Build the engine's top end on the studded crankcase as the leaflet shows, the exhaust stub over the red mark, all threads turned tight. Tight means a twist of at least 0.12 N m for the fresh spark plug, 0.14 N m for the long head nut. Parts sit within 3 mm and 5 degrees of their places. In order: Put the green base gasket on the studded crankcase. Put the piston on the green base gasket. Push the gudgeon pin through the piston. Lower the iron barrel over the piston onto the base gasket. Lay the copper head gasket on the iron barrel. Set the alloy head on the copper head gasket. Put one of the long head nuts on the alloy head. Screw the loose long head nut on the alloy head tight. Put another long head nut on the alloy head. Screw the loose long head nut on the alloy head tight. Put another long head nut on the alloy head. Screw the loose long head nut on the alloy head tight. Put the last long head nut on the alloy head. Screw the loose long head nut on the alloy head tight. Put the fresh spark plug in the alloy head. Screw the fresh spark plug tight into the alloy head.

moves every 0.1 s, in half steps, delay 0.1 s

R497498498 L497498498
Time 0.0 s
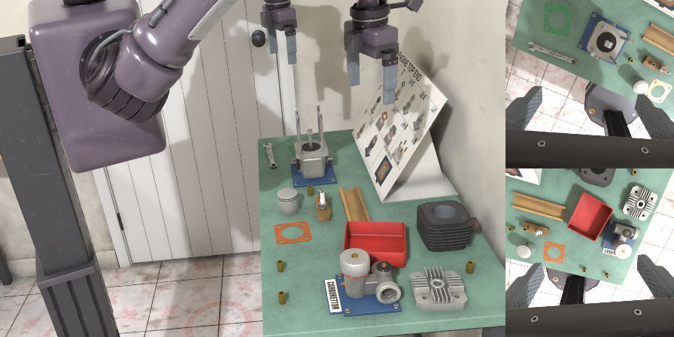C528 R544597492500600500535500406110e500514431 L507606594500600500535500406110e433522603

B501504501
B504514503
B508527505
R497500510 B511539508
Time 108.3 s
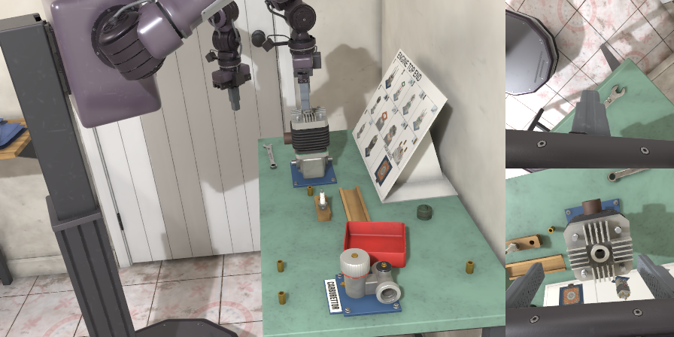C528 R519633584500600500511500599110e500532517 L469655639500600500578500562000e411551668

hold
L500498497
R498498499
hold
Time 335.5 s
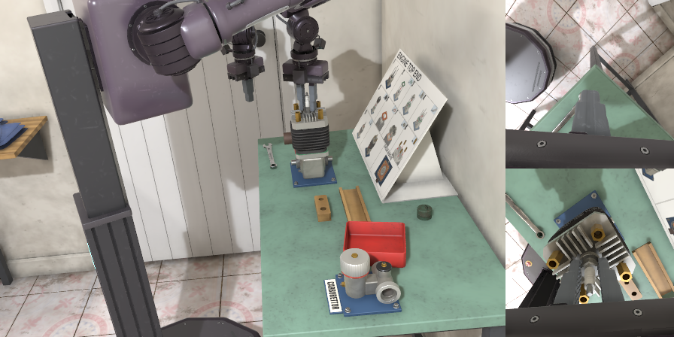C528 R521641588500600500583500445020e523546517 L479655654500600500578500562000e415554670

hold
R500498493500500500500
hold
hold
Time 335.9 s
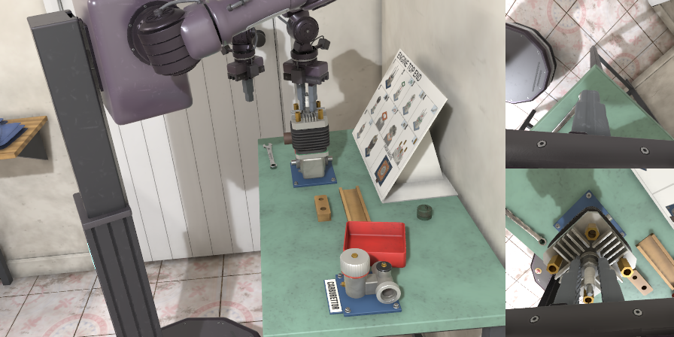C528 R521641588500600501579500439020e523547517 L479655654500600500578500562000e415554670

R498498496500500500500
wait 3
R498498496500500500500
hold
hold
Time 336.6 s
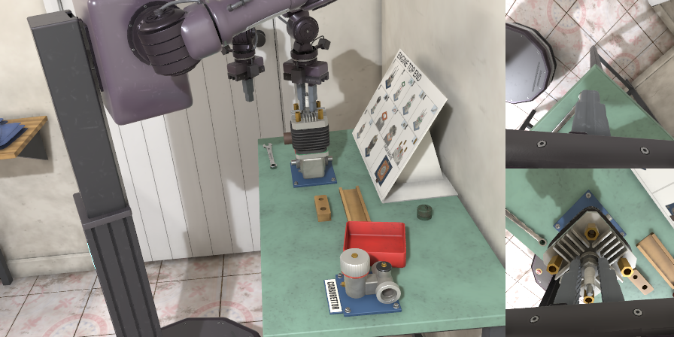C528 R521641588500600500579500439020e523547517 L480655654500600500578500562000e415554670

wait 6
R499498494500498500511
R500498493500494500500
R500498493498490499500
R500498493498484499500
R499498494500466500500
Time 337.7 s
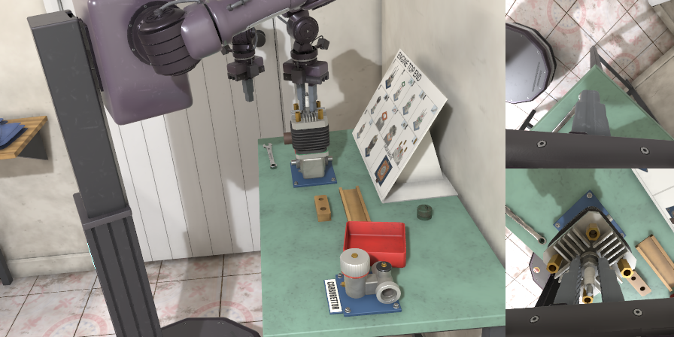C528 R521641587500600500584499445031e523546517 L479655654500600500578500562000e415554670

R500498497500444500500
R498498499500416500500e489478515
R498500499500394500500
R497498498500386500500
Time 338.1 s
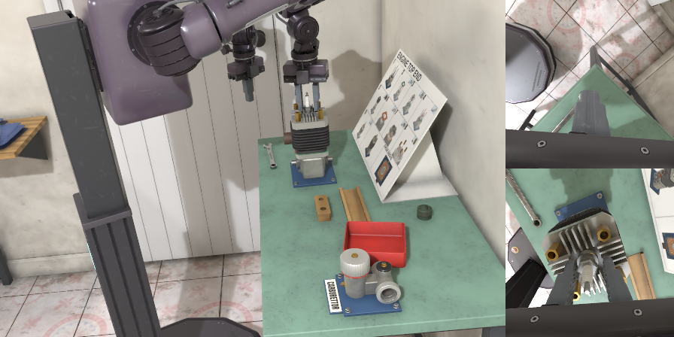C528 R521641587500600500600500491031e521542519 L480655654500600500578500562000e415554670

R497498498500384500500e485470514
R498498496500384500500
R500498497500388500500e481470516
R500498497500398500500
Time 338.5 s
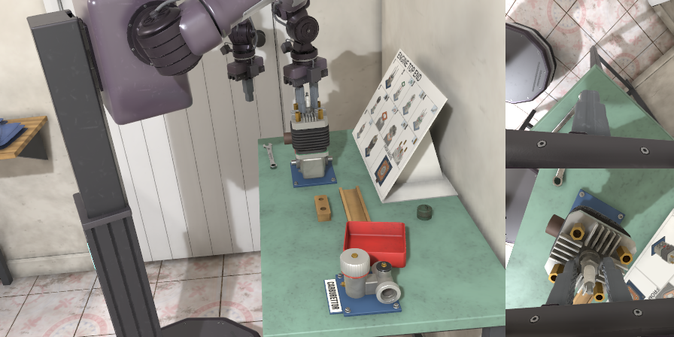C528 R521641587500600500570500571031e518535521 L479655654500600500578500562000e415554670

R500498497500412500500
R498498496500434500500
R498500496500456500500
R500500497502478501500e493494510
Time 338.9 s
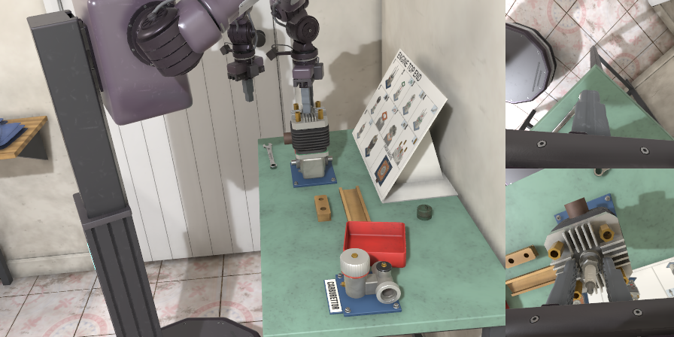C528 R521641587500600500518500598031e515531523 L479655654500600500578500562000e415554670

hold
hold
hold
R498498496500500500469
hold
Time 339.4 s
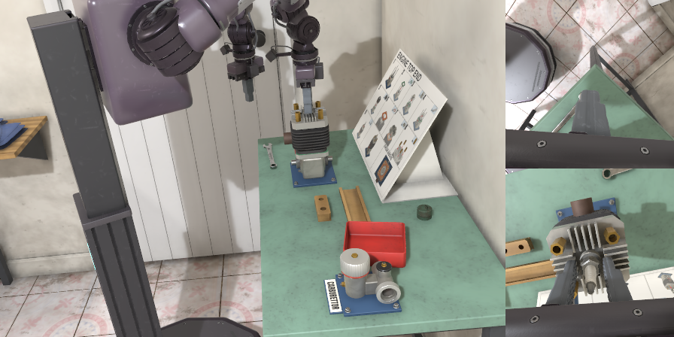C528 R521641587500600500512500599031e515530523 L479655654500600500578500562000e415554670

hold
hold
hold
hold
hold
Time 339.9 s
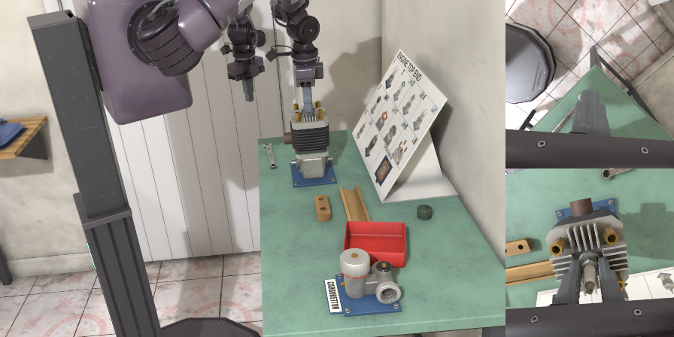C528 R521641588500600500512500599020e515530523 L479655654500600500578500562000e415554670

hold
R499498494498514499500
R499498494498538499500
R499498494500558500500
R498500496500572500500
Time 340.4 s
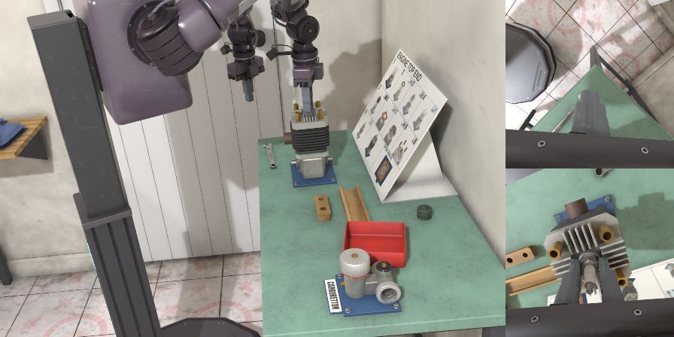C528 R521641588500600500537500593020e516532522 L479655654500600500578500562000e415554670

R498500496500572500500
R498498496500560500500
R498498496500550500500e503512502
R498500496500542500500
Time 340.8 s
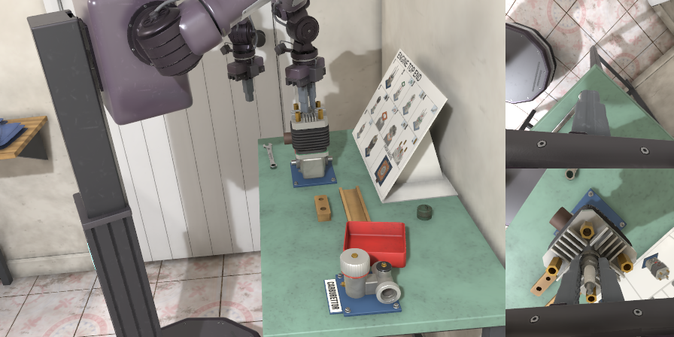C528 R521641588500600500575500566020e518536520 L480655654500600500578500562000e415554670

R500500497500534500500
R501500496500528500500
R500498497500520500500
hold
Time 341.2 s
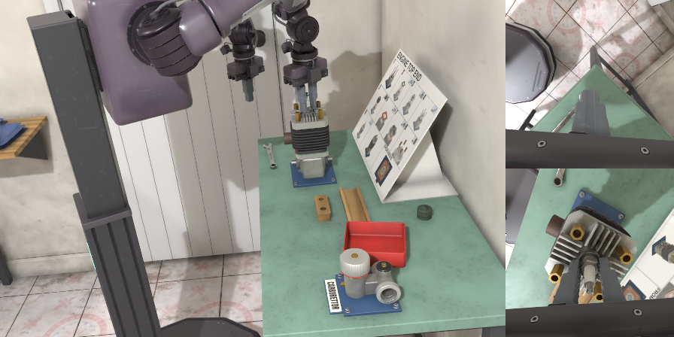C528 R521641587500600500586500551022e519538520 L479655654500600500578500562000e415554670

hold
hold
R500498497
R500498497500504500514
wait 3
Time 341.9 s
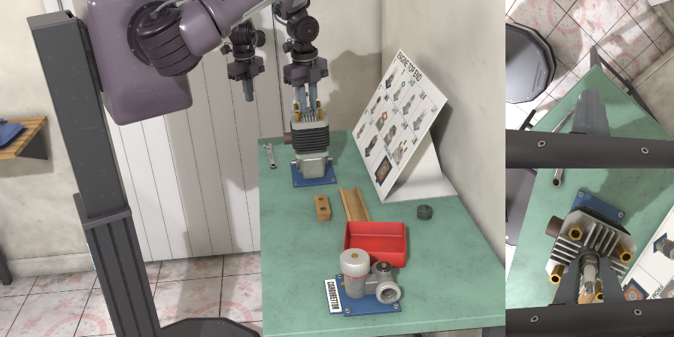C528 R521641587500600499587500550034e519538520 L479655654500600500578500562000e415554670

hold
hold
R498494496
R498474496
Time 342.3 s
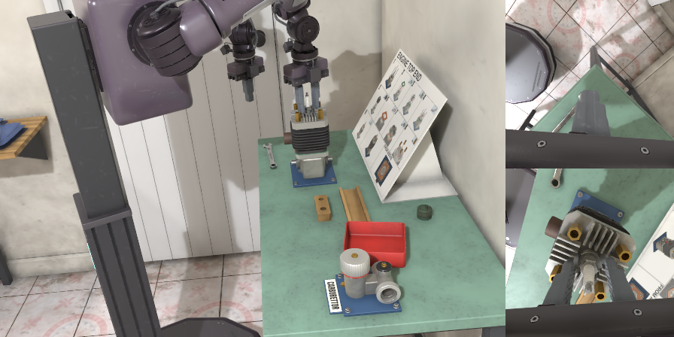C528 R521640587500600499587500549036e519538520 L479655654500600500578500562000e415554670

R498450496
R498426493
R498416479e488454472
R498444439e501462441
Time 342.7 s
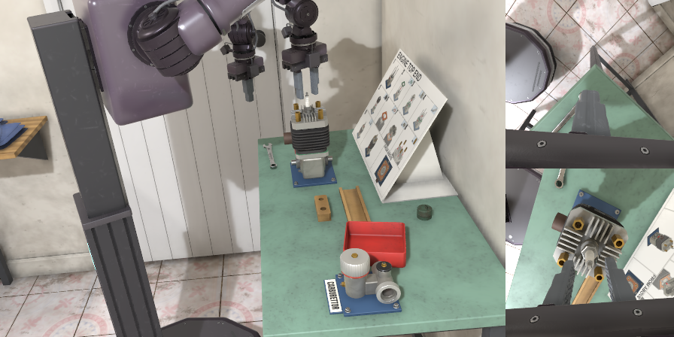C528 R521626586500600500587500549036e517530515 L479655654500600500578500562000e415554670

R497484402e512480412
R500514384
R500532381
R498542387
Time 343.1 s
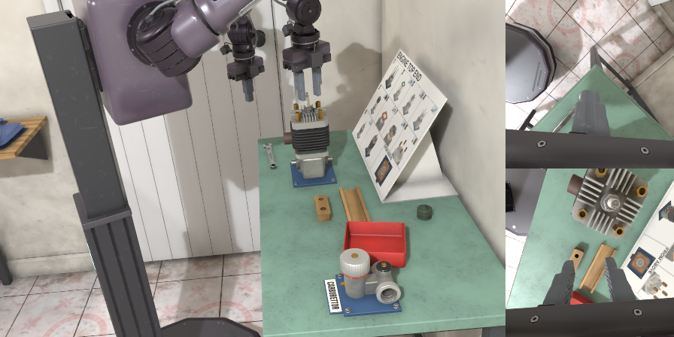C528 R521628559500600500587500549036e520528493 L480655654500600500578500562000e415554670

R497546392
R497550392e498524414
R498552394500500500500e494538409
R497554399e493554408
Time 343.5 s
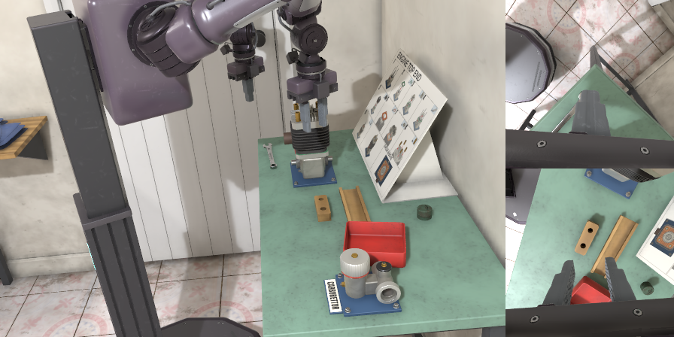C528 R521638539500600500587500549036e520535473 L479655654500600500578500562000e415554670

R497556402e486562411
R500552416e482566420
R499548430e480562436
R499542447e481544454
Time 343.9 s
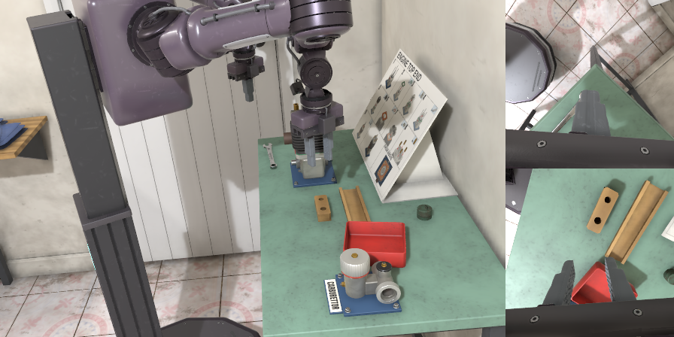C528 R521650521500600500587500549036e516549454 L480655654500600500578500562000e415554670

R499536464e487532471
R497520483
R498506496
hold
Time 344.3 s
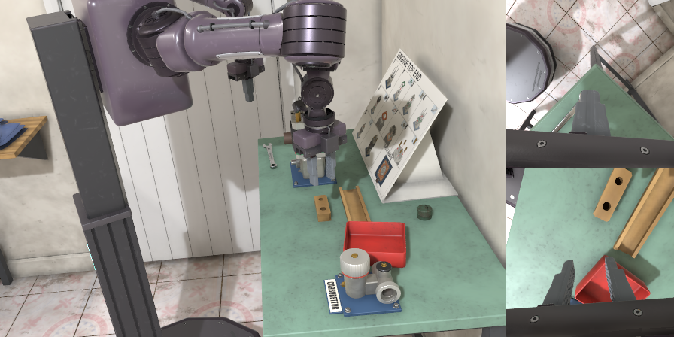C528 R521655516500600500587500549036e514554450 L480655654500600500578500562000e415554670

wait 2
R498498499
hold
R499498502
hold
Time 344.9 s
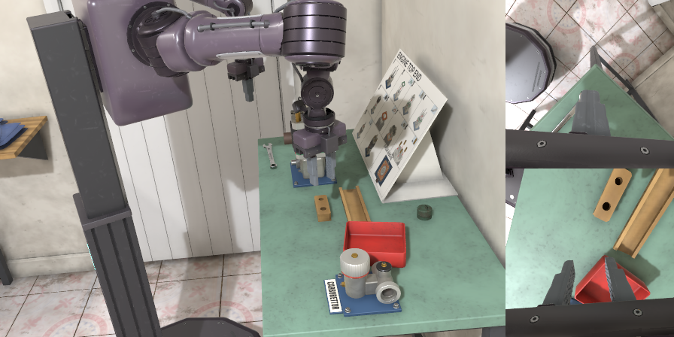C528 R521655516500600500587500549036e514553450 L480655654500600500578500562000e415554670

hold
hold
hold
hold
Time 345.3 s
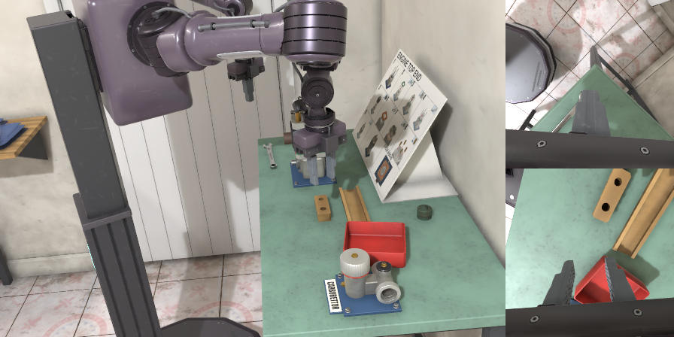C528 R521655516500600500587500549036e514553450 L480655654500600500578500562000e415554670

hold
hold
hold
hold
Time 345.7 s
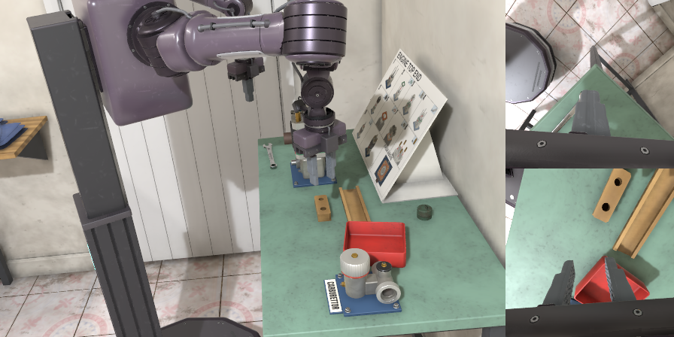C528 R521655516500600500587500549036e514553450 L480655654500600500578500562000e415554670

done
